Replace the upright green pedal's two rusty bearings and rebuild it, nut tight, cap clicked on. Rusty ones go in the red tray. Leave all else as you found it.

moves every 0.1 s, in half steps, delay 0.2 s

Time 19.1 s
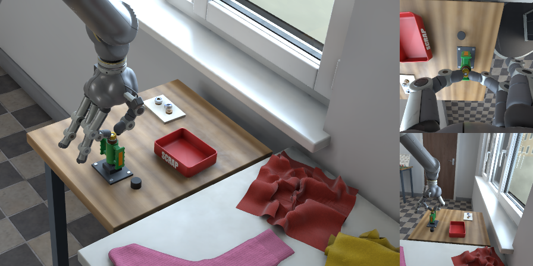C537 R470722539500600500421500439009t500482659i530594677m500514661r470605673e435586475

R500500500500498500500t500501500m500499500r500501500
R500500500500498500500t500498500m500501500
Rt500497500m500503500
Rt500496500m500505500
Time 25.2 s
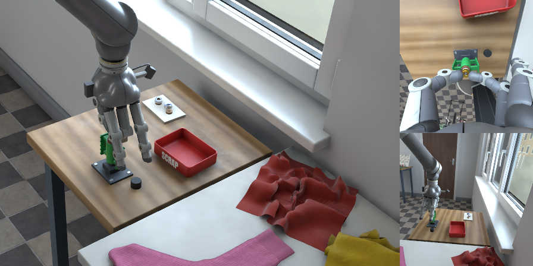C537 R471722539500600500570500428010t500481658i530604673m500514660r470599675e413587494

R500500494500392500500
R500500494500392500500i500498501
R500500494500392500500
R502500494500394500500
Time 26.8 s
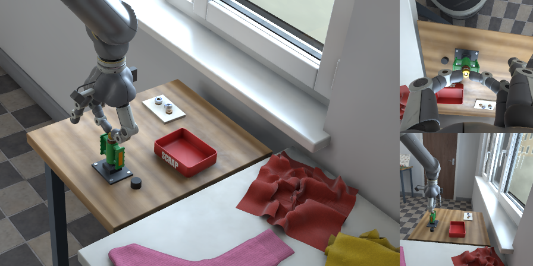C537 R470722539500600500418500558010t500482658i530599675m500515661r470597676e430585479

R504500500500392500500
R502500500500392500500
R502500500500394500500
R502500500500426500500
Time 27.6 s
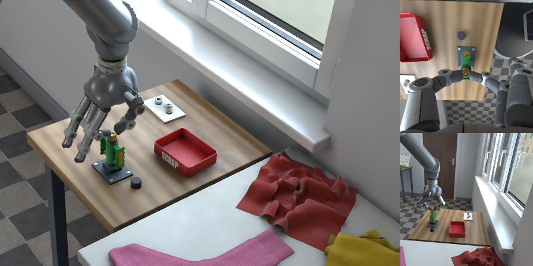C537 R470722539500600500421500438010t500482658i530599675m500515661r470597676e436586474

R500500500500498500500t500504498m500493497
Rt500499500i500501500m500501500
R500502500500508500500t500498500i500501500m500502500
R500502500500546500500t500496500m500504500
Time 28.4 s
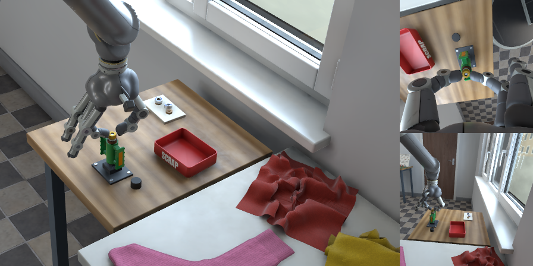C537 R470722539500600500403500477016t500479658i530601674m500518661r470599674e433585477

R500500500498608500500i500511491r500513490
R500500502498608500500t500501500i500509493r500509493
R500500502500608500500i500506495r500507495
R500500500500608500500i500504497
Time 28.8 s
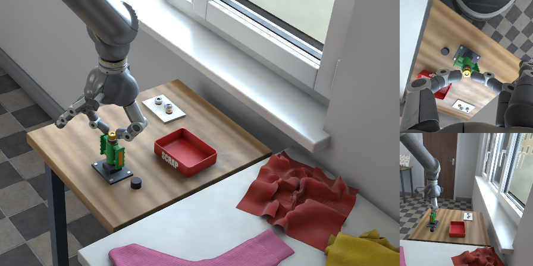C537 R470722539500600500418500557017t500478658i530619661m500519660r470619661e429585480

R500500498500608500500r500501499
R502500500500606500500
R502500500500606500500r500502498
R500500500500608500500r500503497
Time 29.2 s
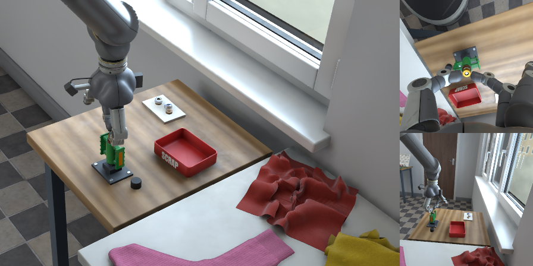C537 R470722539500600500487500599016t500479658i530625657m500519660r470623659e425585483

R500500500500608500500
R500500498500606500500
R500500498500608500500
R500500500500608500500
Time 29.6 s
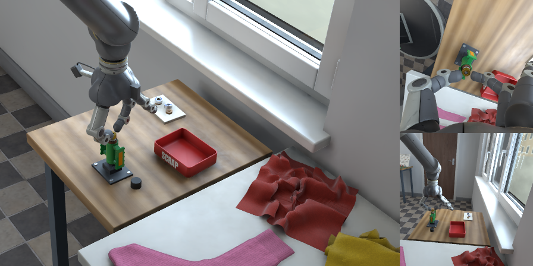C537 R471722539500600500564500577016t500479658i530625657m500519660r470622659e421585486

R500500500500608500500
R500500500500606500500
R500500498500606500500
R500500498500608500500
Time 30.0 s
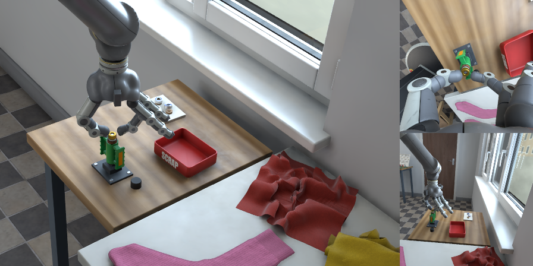C537 R471722539500600500600500504016t500479658i530625657m500519660r470622659e417586490

R498500498500608500500
R500500500500608500500
R500500500500608500500
R500500500500610500500
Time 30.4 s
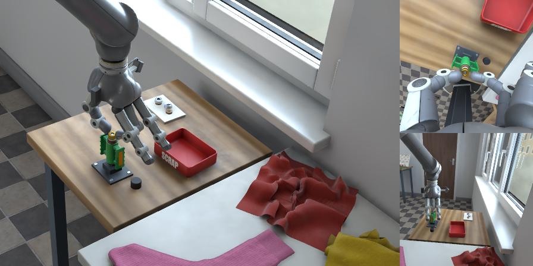C537 R470722539500600500570500429016t500479658i530625657m500519660r470622659e412587494

R498500500500612500500e465512531
R498500500498614500500
R498500500498614500500
R500500500500612500500
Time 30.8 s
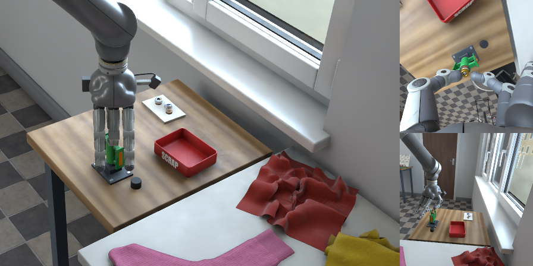C537 R470722539500600500492500400016t500479658i530625657m500519660r470622659e405589500

R500500500500612500500
R500500502500610500500
R500500502500574500500
R500500500500528500500
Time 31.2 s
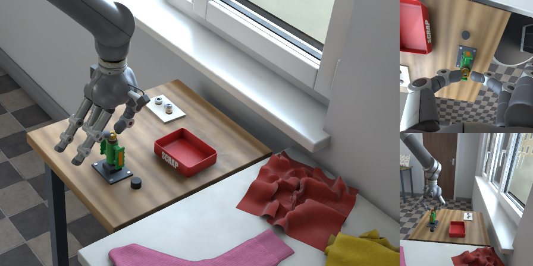C537 R470722539500600500419500442016t500479658i530625657m500519660r470622659e397594508

hold
hold
Rt500503499m500498500r500503498
Rt500505499m500495500
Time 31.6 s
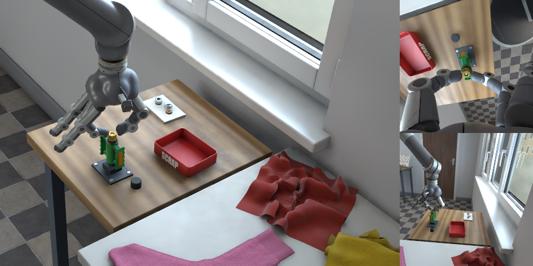C537 R470722539500600500407500462016t500479658i530625657m500519660r470622659e395595510

hold
R498502500t500504500m500495500
Rt500499500m500499500
Rt500503498i500498502m500493496r500496503
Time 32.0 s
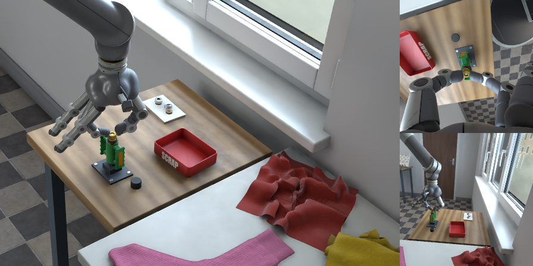C537 R470722539500600500408500462010t500482658i530625657m500515660r470624657e395595510

R500502500t500507496i500494505m500488493r500493506
Rt500509495i500491508m500486492r500492506
R500500500500496500500i500492507r500492506
R500500500500460500500t500510495i500492506m500484492r500492506
R500500500500416500500i500492506r500492505
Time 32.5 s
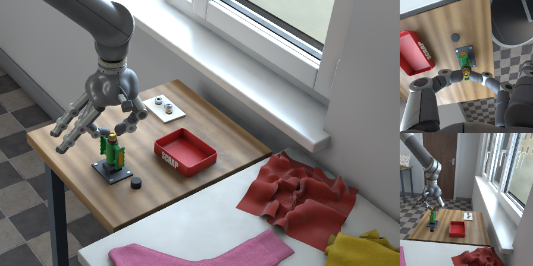C537 R470722539500600500408500461010t500482658i530618663m500515660r470617663e395595509

R500500498500392500500i500494504r500492505
R500500498500386500500t500510494m500485491r500492505
R500500498500386500500r500492505
R500500498500386500500i500502499r500492504
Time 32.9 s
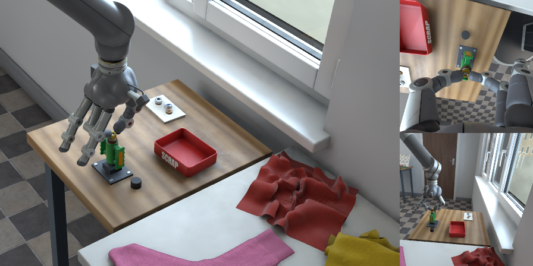C537 R470722539500600500449500414009t500482658i530608671m500514661r470608669e403590503

R500500498500386500500r500492504
R500500498500388500500r500493504
R498500496500390500500
R498500496500390500500
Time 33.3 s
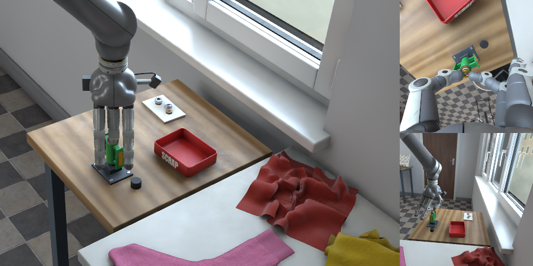C537 R471722539500600500534500406009t500482658i530606672m500514661r470599674e410587496

R500500496500392500500
R500500496500394500500
R500500494500392500500
R500500494500392500500
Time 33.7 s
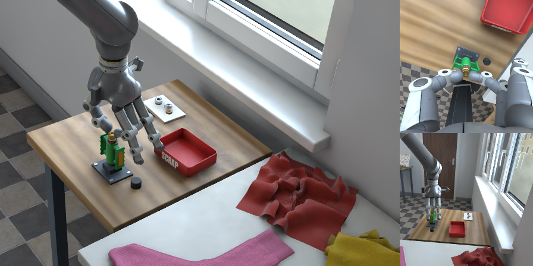C537 R471722540500600500593500463009t500482658i530607671m500514661r470595676e415586492

R500500494500392500500
R502500494500392500500
R502500494500394500500
R502500494500394500500
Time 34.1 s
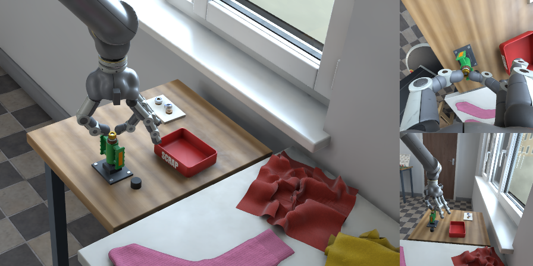C537 R470722540500600500590500544010t500482658i530607671m500514661r470595676e420585488

R504500494500392500500
R504500494500392500500
R504500496500392500500
R504500496500392500500
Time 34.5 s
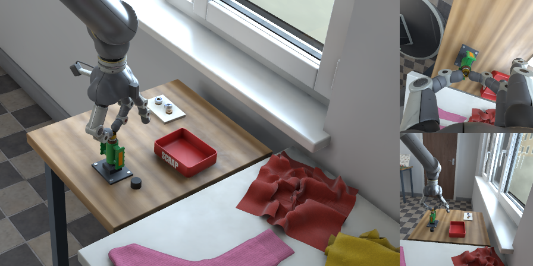C537 R470722540500600500528500596010t500482658i530607671m500515661r470595676e424585484

R504500496500394500500
R504500496500394500500
R504500498500392500500
R504500498500392500500
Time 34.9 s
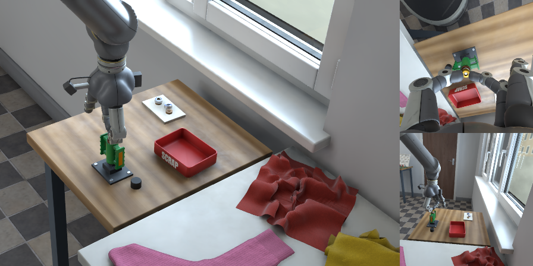C537 R470721539500600500449500586010t500482658i530607671m500515661r470595676e427585481

R504500498500392500500
R504500498500392500500
R502500498500392500500
R502500498500392500500
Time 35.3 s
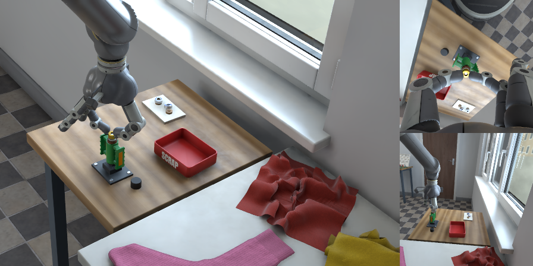C537 R470721539500600500402500520010t500482658i530607671m500515661r470595676e431585478

R502500498500394500500
R502500500500426500500
R500500500500470500500
hold
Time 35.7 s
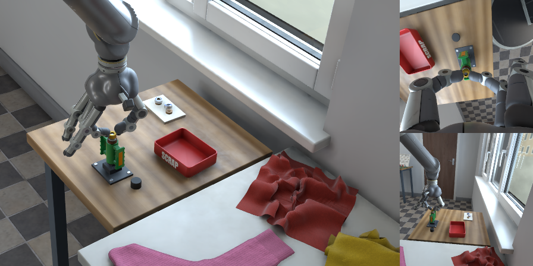C537 R470721539500600500417500444009t500482658i530607671m500515661r470595676e435586475

hold
R500500500500500500500t500507496i500501500m500490494
R500500500500498500500t500502499m500497499
Rt500499500m500501500
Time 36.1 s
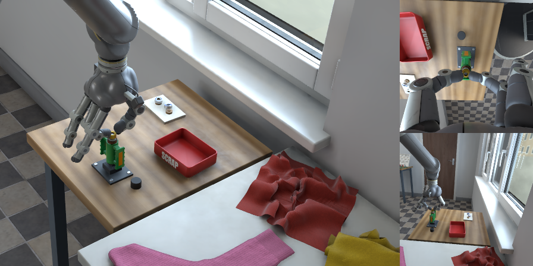C537 R470721539500600500421500438010t500482658i530607671m500515661r470595676e435586475

R500500500500508500500t500497500i500500501m500503500
R500500500500546500500t500496500i500498502m500504500
R500500500500584500500t500497500i500503498m500504500r500507497
R498500502500604500500i500507495r500517491
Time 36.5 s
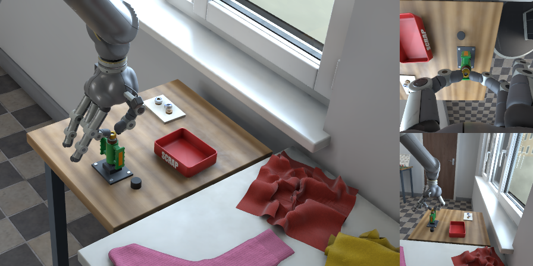C537 R470721539500600500413500450014t500480658i530606672m500517661r470595676e435586475

R498500502500608500500i500514490r500517490
R500500500500608500500i500513490r500514490
R502500500500608500500t500501500r500511492
R500500500500608500500i500507494r500512491
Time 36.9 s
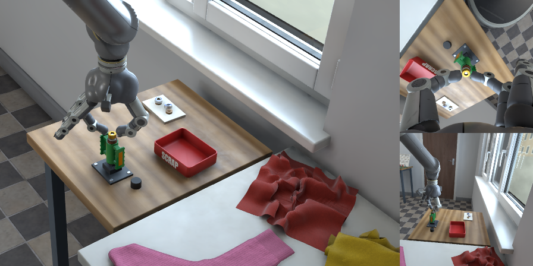C537 R470722539500600500404500529017t500478658i530617664m500519661r470612667e431585478

R500500500500608500500i500505496r500509493
R500500500500606500500
R502500500500606500500r500502498
R502500500500608500500i500502498
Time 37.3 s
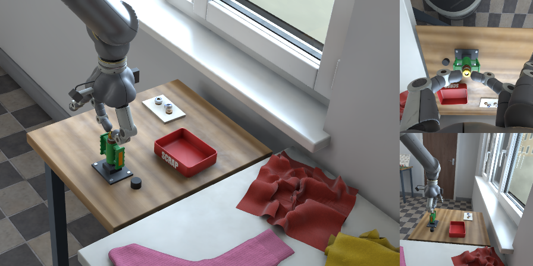C537 R470722539500600500457500590017t500479658i530623658m500519661r470623658e427585482

R500498500500608500500r500501499
R500498500500608500500r500503497
R500500500500608500500r500503497
R502502500500606502500
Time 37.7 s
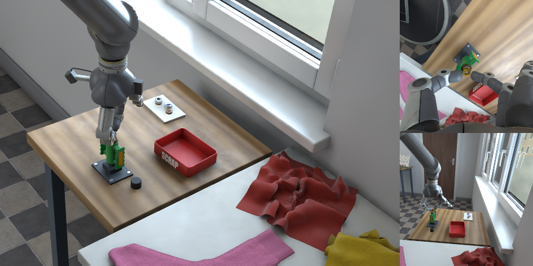C537 R470721539500600500538500593017t500479658i530623659m500519661r470622659e423585485

R500500500500606502500r500503497
R500500498500608500500
R498500498500608500500
R500500498500606500500
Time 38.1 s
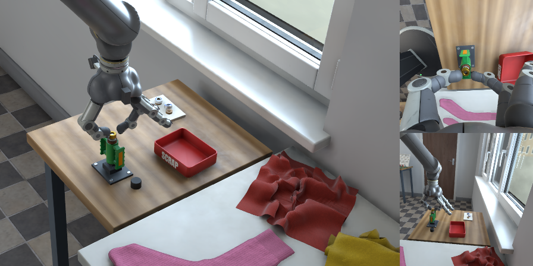C537 R471721539500600500594500535017t500479658i530623659m500519661r470622659e419585488

R500500498498608500500
R498500500498608500500
R500500500500606500500
R500500498500608500500
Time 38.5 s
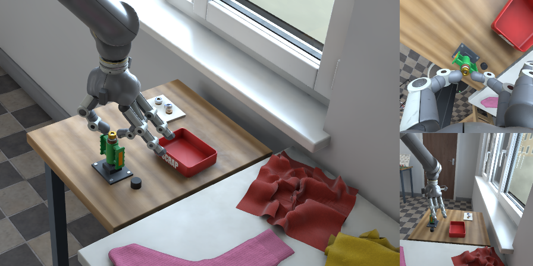C537 R471721539499600500589500454017t500479658i530623659m500519661r470622659e415586492

R500500498500610500500
R498500500500612500500
R498500500498612500500t500500499
R500500500498612500500
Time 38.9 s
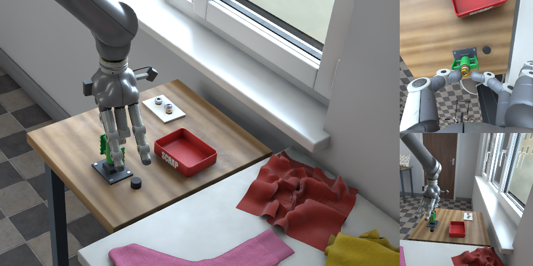C537 R470721539499600501524501403017t500479658i530623659m500519661r470622659e409587496

R500502502500612500500
R500500500500612500500
R498500500498612500500
R498500502498610500500
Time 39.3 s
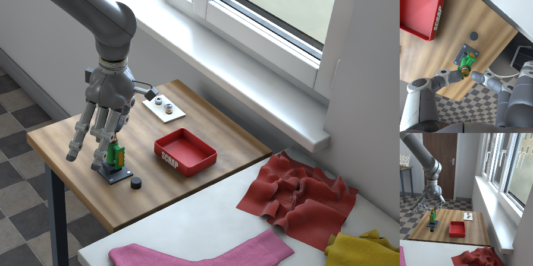C537 R470721539499600501442500419017t500479658i530623659m500519661r470622659e402591503

R500500502500574500500
R500500500500528500500
hold
hold
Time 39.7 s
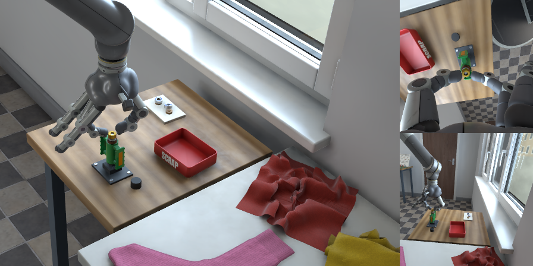C537 R470721539499600500407500462017t500479658i530623659m500519661r470622659e396594509

Rt500502500i500502498m500497499r500503498
Rt500505500m500494499
hold
Rm500495500
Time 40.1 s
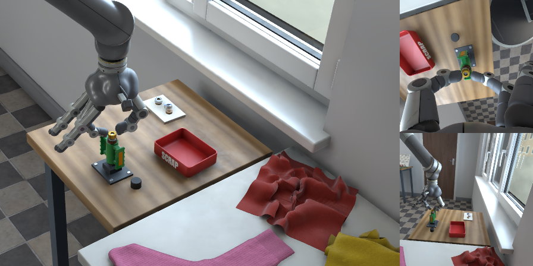C537 R470721539499600500408499462013t500481658i530623659m500517660r470623658e396594509

Rt500500499m500499499
Rt500503497i500500499m500493496r500496503
Rt500507496i500496503m500488493r500493506
Rt500509495i500493506m500485492r500492506
R500500500500496500500i500493505r500492506
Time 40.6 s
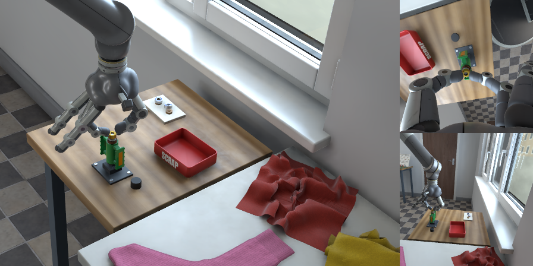C537 R470721539499600500408499461011t500481658i530620661m500515660r470622659e396594509

R500502498500460500500t500510495i500495504r500492506
R502500498500416500500i500496503r500492505
R500500498500392500500i500494504r500492505
R500500498500386500500i500497502m500485491r500492505
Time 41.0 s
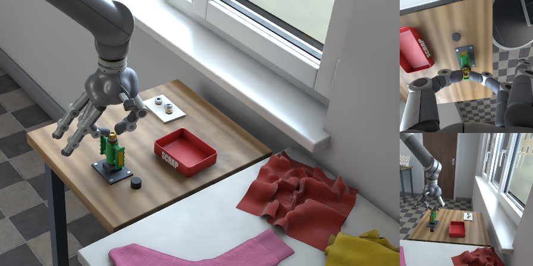C537 R470721539500600500418500443010t500481658i530612668m500515660r470613666e399592506

R500502498500386500500r500492505
R500502498500386500500i500498501r500492504
R500502498500386500500r500492504
R500502498500386500500r500493504
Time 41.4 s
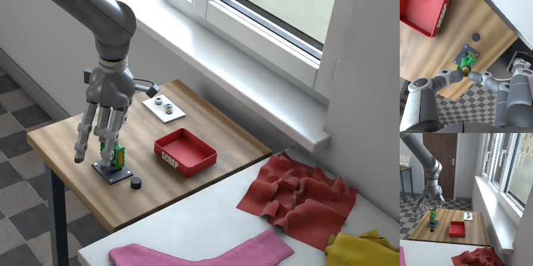C537 R471721539500600500491500400010t500481658i530608670m500515660r470603672e407588499

R500502496500388500500i500497502r500495503
R500502496500390500500
R500502496500392500500
R500502496500392500500i500499500
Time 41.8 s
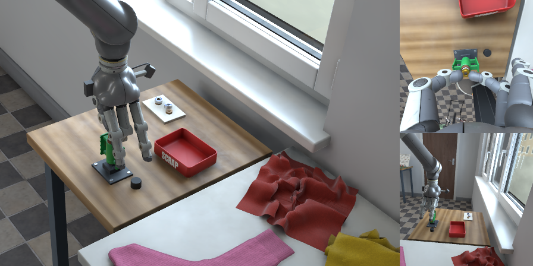C537 R471721539500600500570500428010t500481658i530605672m500515660r470596676e413586493

R500502496500392500500
R500500496500392500500
R500500494500392500500i500497501
R502502494500392500500
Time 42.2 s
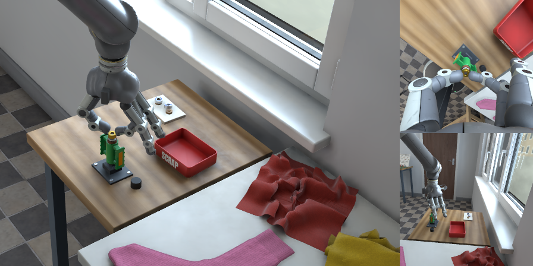C537 R470721540500600501600500503010t500481658i530603673m500515660r470595676e418585489

R502502494500392500500i500495502
R502500494500392500500i500495502
R502500496500392500500
R502500496500392500500
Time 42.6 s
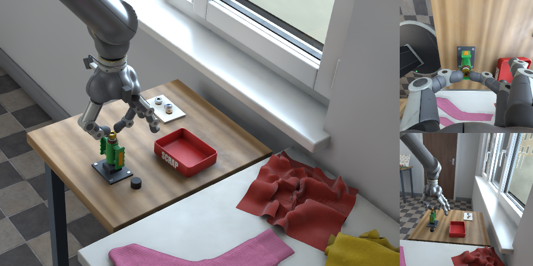C537 R470721540500600501565500576010t500481658i530598675m500515660r470595676e422585486

R504500496500392500500
R504498496500396500500
R504498496500396500500
R504496496500396500500
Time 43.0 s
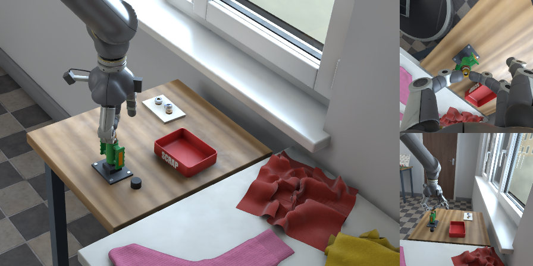C537 R470721540500600500488500599010t500482658i530596676m500515660r470595676e426585482

R504496498500398500500
R504496498500398500500
R502496498500396500500
R502494498500396500500
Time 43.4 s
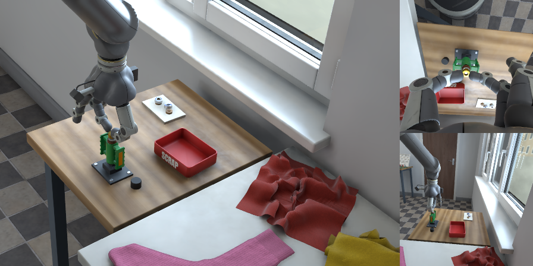C537 R470721539500600500421500561010t500482658i530596676m500515661r470595676e429585479

R502494498502398500500
R500500498502398500500
R500502500500396500500
R500500500500410500500
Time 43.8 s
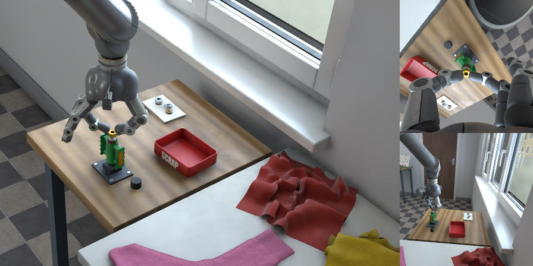C537 R470720539500600500401500486010t500482658i530596676m500515661r470595676e433585476

R500500500500450500500
hold
R500500500
hold
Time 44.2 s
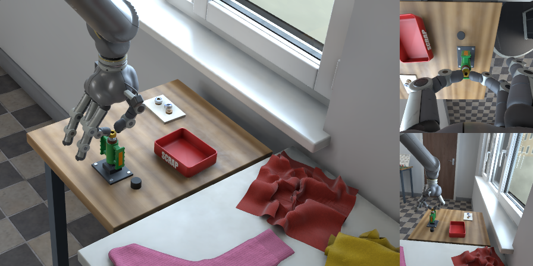C537 R470720539500600500421500438010t500482658i530596676m500515661r470595676e435585474

R500496500500502500500
R500484500500506500500
R496468498502514500500
R484454495502530502500
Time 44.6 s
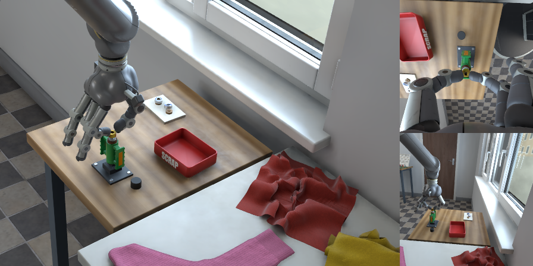C537 R470720539500600500421500439010t500482658i530596676m500515661r470595676e434585474

R472454494502544504500
R462476493502548504500
R457504491502552504500
R457536491504564506500
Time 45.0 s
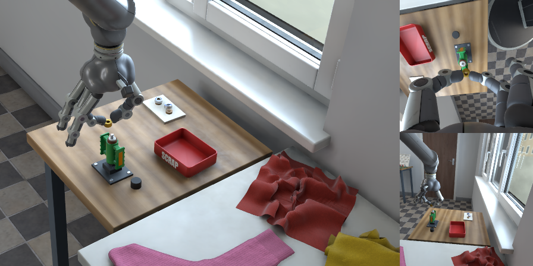C537 R466711538498600502408499462010t500482658i530596676m500515661r470595676e426581470

R463560491503576508500
R473576492501584510500
R480582494501586510500
R486586497501586512500
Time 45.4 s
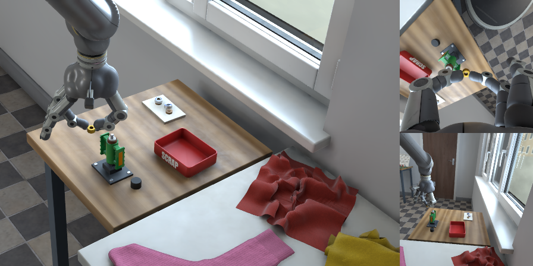C537 R457720536495600505401495513010t500482658i530596676m500515661r470595676e427582473

R492586497501580512500
R496576498501564508500
R498558498500542506500
R500536500500520502500
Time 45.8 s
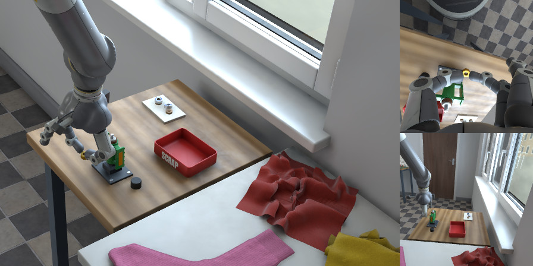C537 R454739535491599510428487568010t500482658i530596676m500515661r470595676e435588483

R502520500
R500508500502500500500
hold
hold
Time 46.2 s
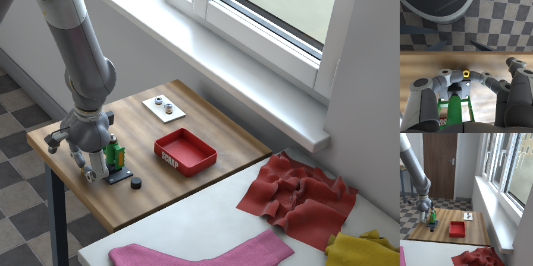C537 R454746535491599511439486578010t500482658i530596676m500515661r470595676e438591486

R500500500500498500500t500506497m500489494
R500500500500496500500t500501499m500497499
Rt500499500m500501500
Rt500498500m500502500
